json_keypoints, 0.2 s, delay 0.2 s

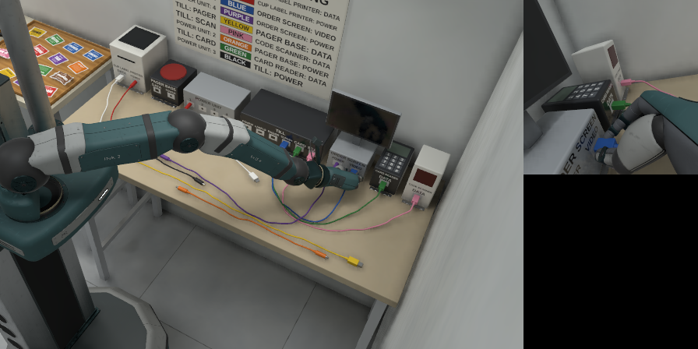R 623 618 892, 3 84 -54, 100 -7 -6, 5, tips 14 33 124, 15 61 126, 7 45 63. Base. Camera 799 -484 2039, -26 62 -74, 89 45 6
{"arm": {"points": [618.9, 517.4, 957.0, 610.3, 619.2, 893.0, 635.0, 617.4, 891.6], "thumb": [14.0, 33.5, 123.9], "index": [15.3, 61.3, 125.9], "middle": [6.6, 45.3, 62.7]}, "base": [0.0, 0.0, 0.000]}

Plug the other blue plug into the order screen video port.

{"arm": {"points": [618.1, 518.5, 956.8, 605.6, 620.6, 893.0, 637.7, 618.3, 891.2], "thumb": [14.2, 26.1, 124.2], "index": [14.7, 68.2, 125.6], "middle": [6.5, 45.3, 63.0]}, "base": [0.0, 0.0, -0.001]}
